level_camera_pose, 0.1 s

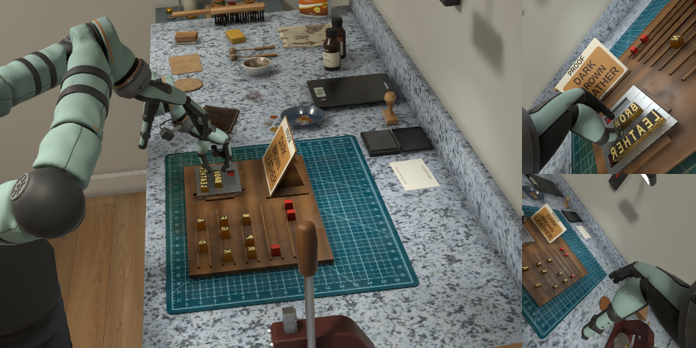R -181 626 1248, 0 100 0, 96 0 27, 81, tips 13 -10 103, 18 89 104, 3 90 105. L -153 901 1641, -1 100 0, -99 -1 -11, 10, tips 13 -23 104, 13 -53 105, 5 -38 53. Base. Camera 952, -3 49 87, 100 6 0
R455656562500600500596500527081t500500500i500500500m500500500 L462725660499600500401499489010t500500500i500500500m500500500 B500500500

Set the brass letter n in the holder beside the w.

L463723658499600500401499489011i500499500m500501504
